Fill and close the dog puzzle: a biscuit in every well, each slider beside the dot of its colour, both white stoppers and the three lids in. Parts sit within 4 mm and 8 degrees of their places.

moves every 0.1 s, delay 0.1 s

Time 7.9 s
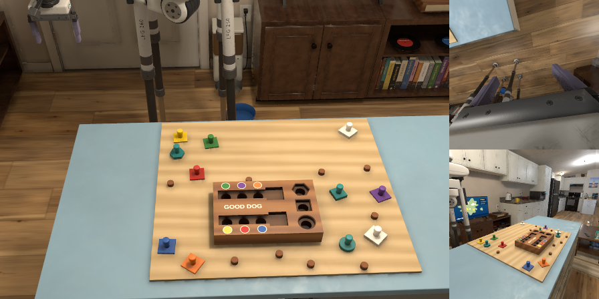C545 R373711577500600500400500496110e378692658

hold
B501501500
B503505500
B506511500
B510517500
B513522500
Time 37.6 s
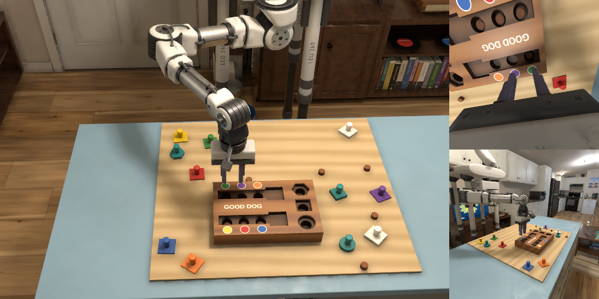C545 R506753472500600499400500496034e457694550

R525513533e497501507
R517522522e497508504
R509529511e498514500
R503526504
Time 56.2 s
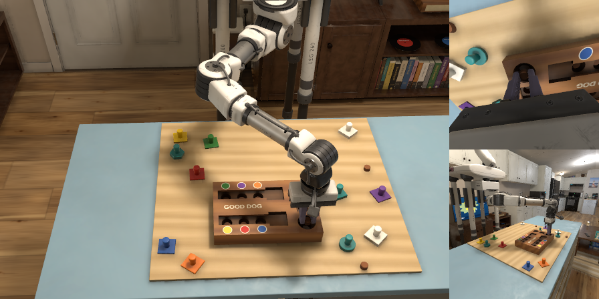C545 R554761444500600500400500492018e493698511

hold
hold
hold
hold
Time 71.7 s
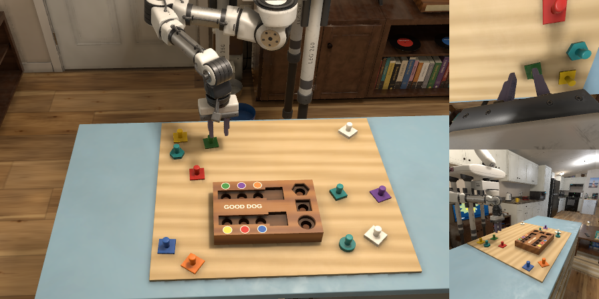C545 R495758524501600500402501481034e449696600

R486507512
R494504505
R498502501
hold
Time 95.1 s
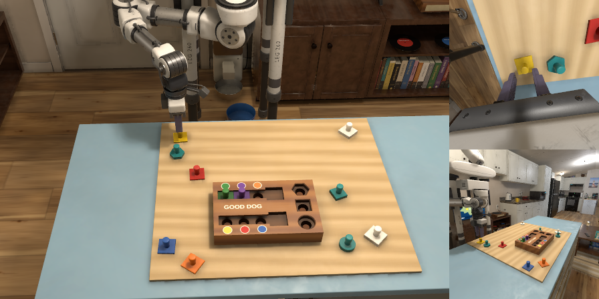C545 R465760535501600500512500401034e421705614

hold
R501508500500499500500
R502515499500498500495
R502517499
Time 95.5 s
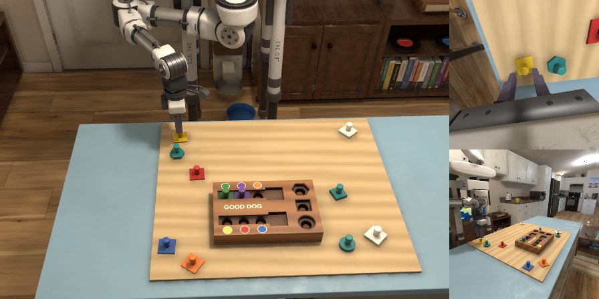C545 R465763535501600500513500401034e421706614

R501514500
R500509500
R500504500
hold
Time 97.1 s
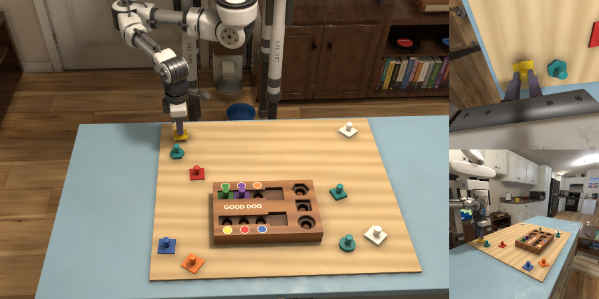C545 R466763534501600500514500401017e420707612

R527476465
R531482460500502500500
R534487457
R535491456e507489436
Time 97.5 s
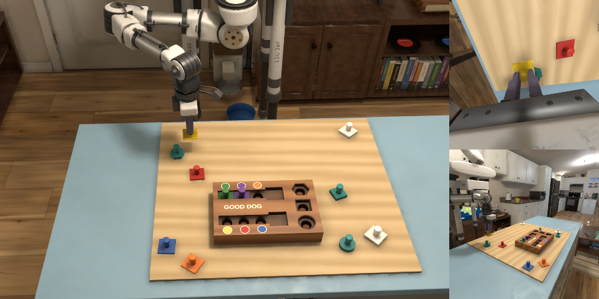C545 R477752521500600501512501401017e418699590

R535494455499501500500e513489437
R534496455499502500500e517491441
R534497456e521495443
R535498456e524497446
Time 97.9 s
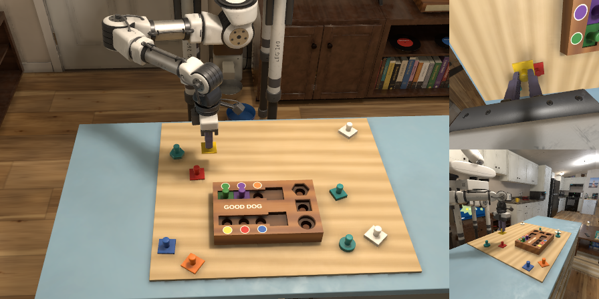C545 R491750502500600501510501401017e424695562

R535499455499501499500e528496449
R535500455499502499500
R534500456499502500500
R534500456
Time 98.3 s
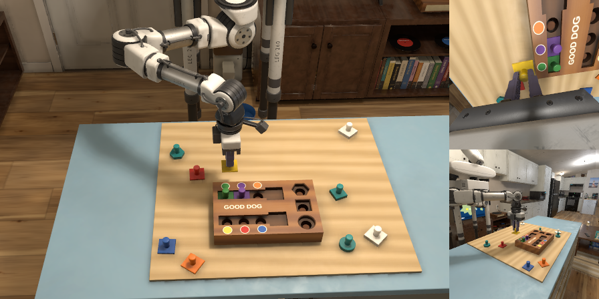C545 R506749484501600501508501400017e435694540

R534500455499501500500e538498460
R534500455
R534500455499501500500
R533502457499502500500
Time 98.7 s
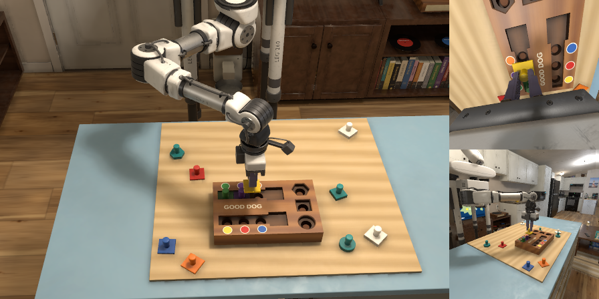C545 R521749465500600501507501400017e451693523

R530506461e540504474
R524511468499501500500e534505480
R514514479e521508488
R506514489e509507495
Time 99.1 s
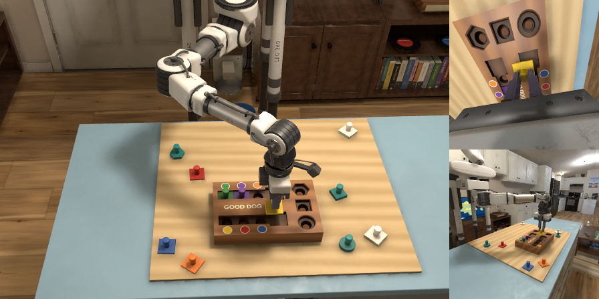C545 R534752449500600501505501400017e468695512

R501508496
hold
R499500500500501500500
hold
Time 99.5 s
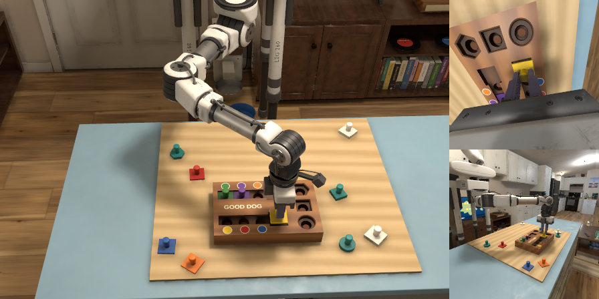C545 R536755447500600500504500400017e471697510

hold
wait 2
R500502500500499500500
R500504501
R500505501500499500500
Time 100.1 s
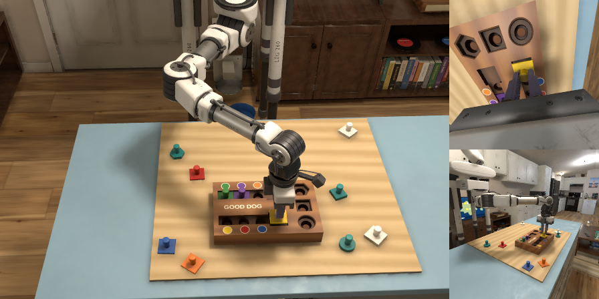C545 R536756447500600500504500400017e471697510

R500505500
R500506500
R500506500
R500500500
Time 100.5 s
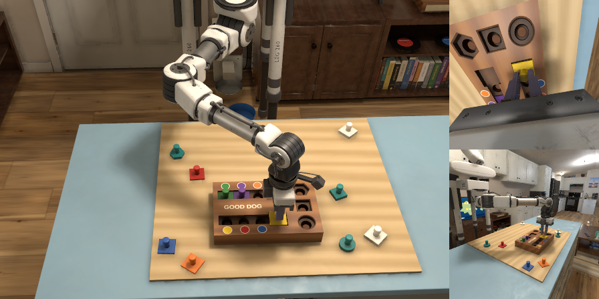C545 R536758447500600500505500400017e470699510

hold
hold
hold
hold
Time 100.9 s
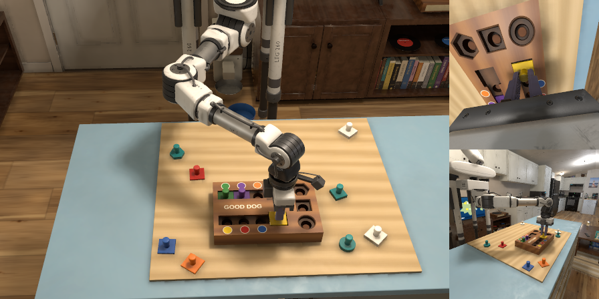C545 R536758447500600500505500400017e471699510

hold
hold
R500499500
R500497500
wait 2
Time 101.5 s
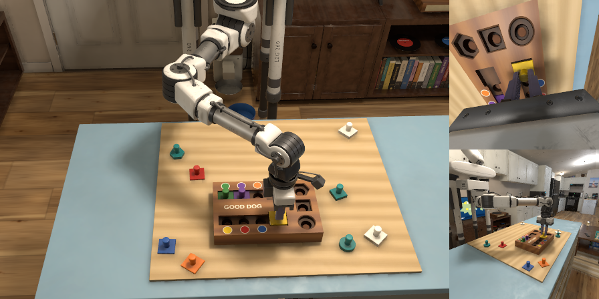C545 R536757447500600500505500400017e471699510

R499502501
R499505501
R500506500
R501506500
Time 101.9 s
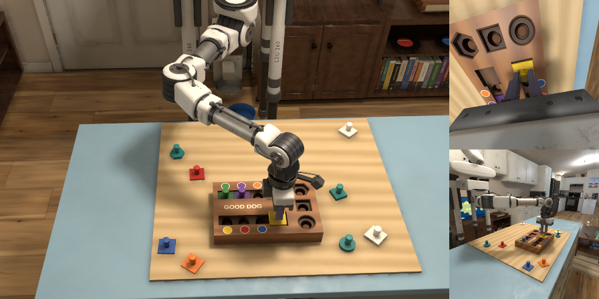C545 R535758447500600500505500400017e470699510

R500498500
hold
hold
hold
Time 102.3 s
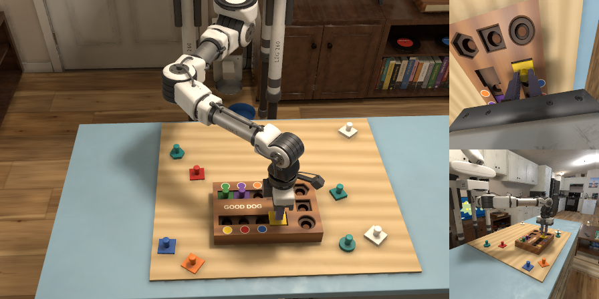C545 R535757447500600500505500400017e470699510

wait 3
R500498500
R501497500
R503498500500499500500
R503501500
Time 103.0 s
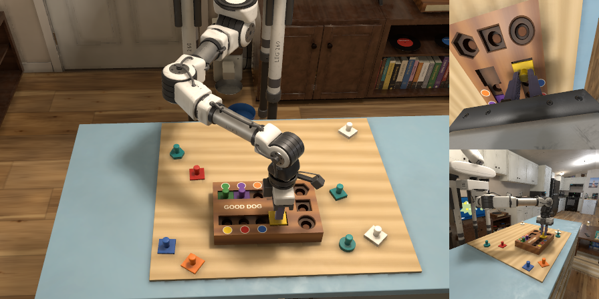C545 R536757447500600500505500400017e470699510

R502504500
R500505500
R500506500
R500499500
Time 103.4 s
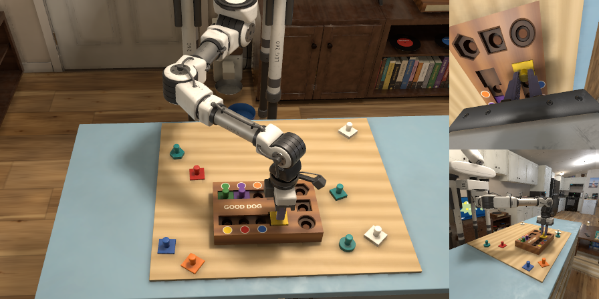C545 R536758447500600500506500400017e471699510

hold
R500496500
hold
hold
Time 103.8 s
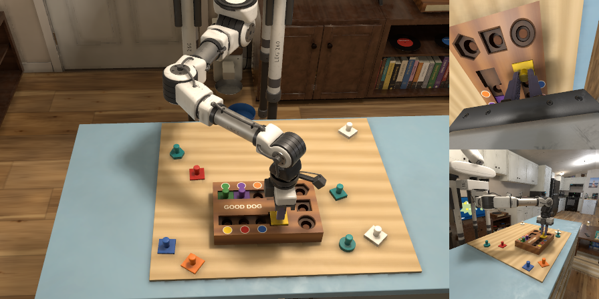C545 R536757447500600500506500400017e471700510

hold
R500499500
R500498500
R499497500
hold
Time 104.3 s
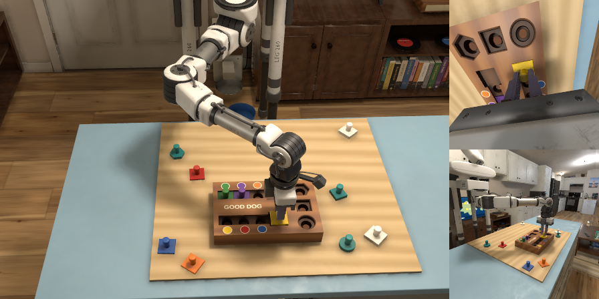C545 R536757447500600500506500400017e471699510

R498501501
R499504501
R500506500
R500506500
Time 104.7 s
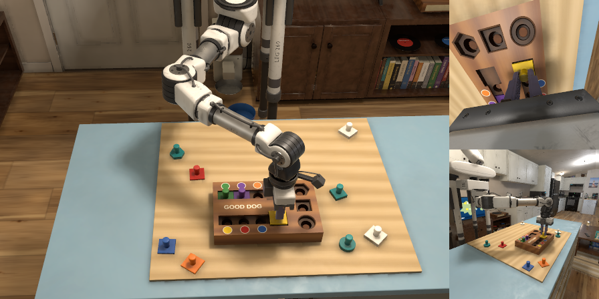C545 R536757447500600500506500400017e470700510

R500506500
R500505500
R500506500
R500506500
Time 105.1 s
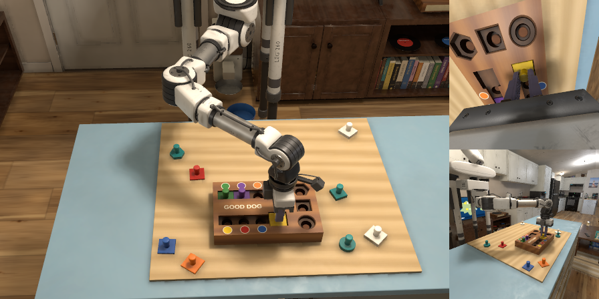C545 R536760447500600500506500400017e470701510

R500504500
R500500500
hold
hold
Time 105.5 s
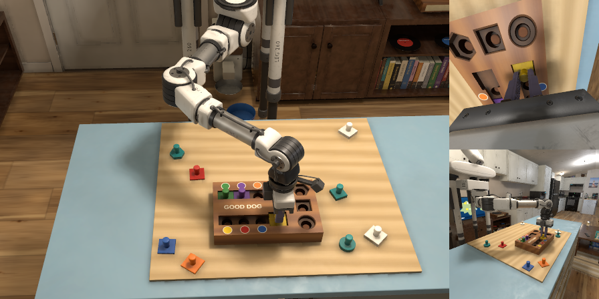C545 R536761447500600500506500400017e470702510

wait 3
R493500499
R484500499
R474500499
R467500499
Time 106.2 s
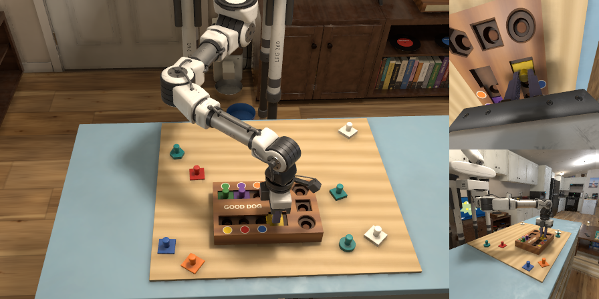C545 R533761447500600500506500400017e468702511

R461501498e478498513
R459501498
R458501498
R461501498
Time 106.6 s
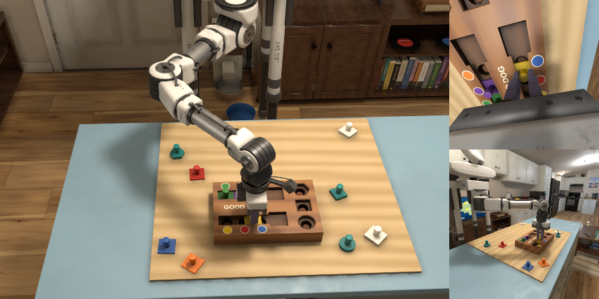C545 R518761446501600500506500400017e459702516

R469500498
R478500499e490498508
R487500499e494497505
R494500499500500500510e497498503
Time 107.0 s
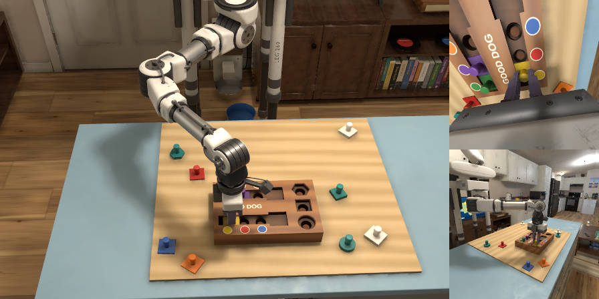C545 R504761445500600500506500400017e453702520

R499501499500500500507
hold
hold
R500500500
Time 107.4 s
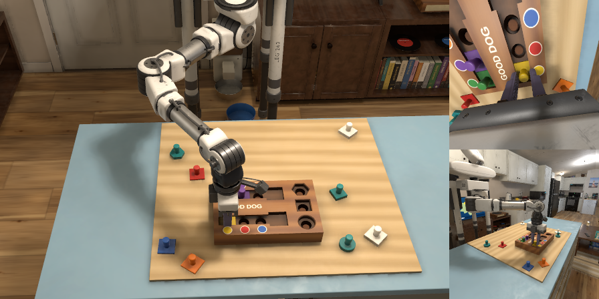C545 R503761445500600500506500400027e452702521

hold
hold
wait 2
R500487502
R498475505500500500510
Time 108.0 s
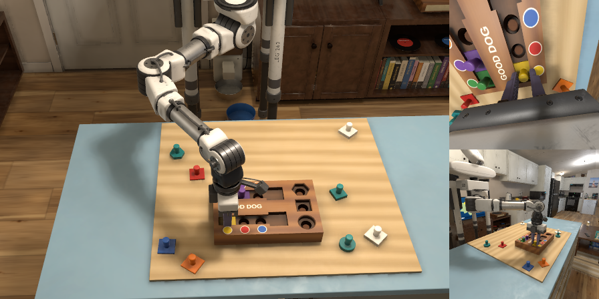C545 R503761445500600500506500400024e452702521

R492474519
R485483534500499500500e474489524
R480491545e466492534
R477497551e464496540
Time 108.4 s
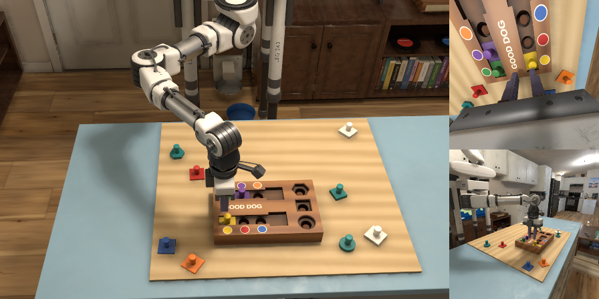C545 R500752452500600500506500400024e446698526

R476501553501499500500e465500544
R477504554e468501546
R477506553501499500500
R478509552501499500500
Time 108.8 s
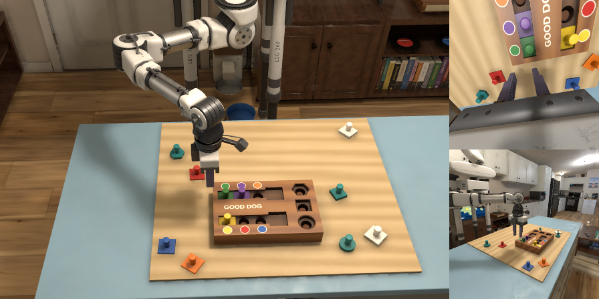C545 R490751474500600500507500400034e432697544

R481515545501499500500
R485519536501499500500e484509537
R490519522501499500500e491507523
R495516511e496505511
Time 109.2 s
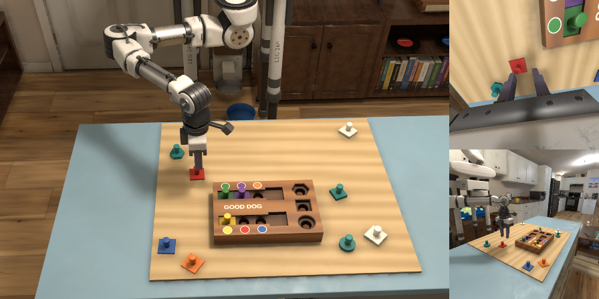C545 R482757493500600500509500400034e423700562

R499510503e499505502
Re500501500
R500500500
hold
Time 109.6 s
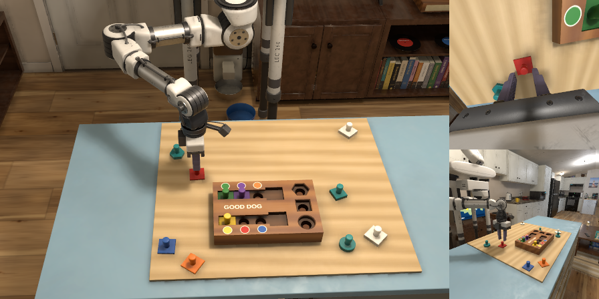C545 R481761495501600500509500400034e422702565

hold
hold
hold
R500507500
R500514500500500500495
